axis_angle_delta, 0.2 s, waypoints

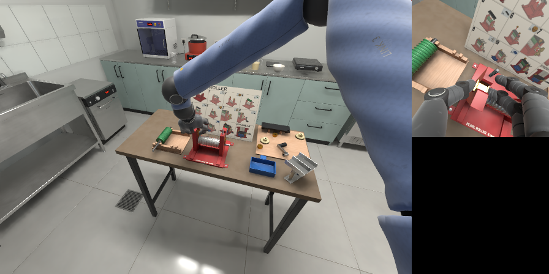R 827 80 130, 58 -9 -81, 13 -97 20, 30, tips 0 -21 177, 15 40 178, -15 22 175. Base. Head 2 39. Camera 143 2 649, 77 3 -63, 4 -100 0

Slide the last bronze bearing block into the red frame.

position: 0.0 -0.1 -0.4; gripper: 1.5; thumb: 0.0 1.8 -0.7; index: 0.0 0.0 0.0; middle: 0.0 -2.1 -0.9
base: 0.0 0.0 0.0
